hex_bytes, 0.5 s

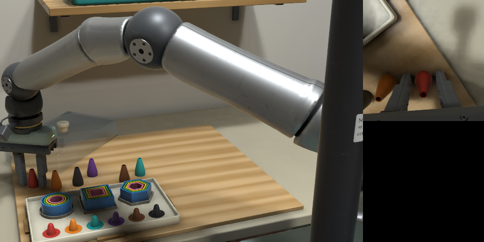R -325 512 1017, 0 100 0, -98 0 17, 35. Base. Camera 537, 0 35 94, 100 0 0

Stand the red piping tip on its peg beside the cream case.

80D8007CE800800800D46800800800
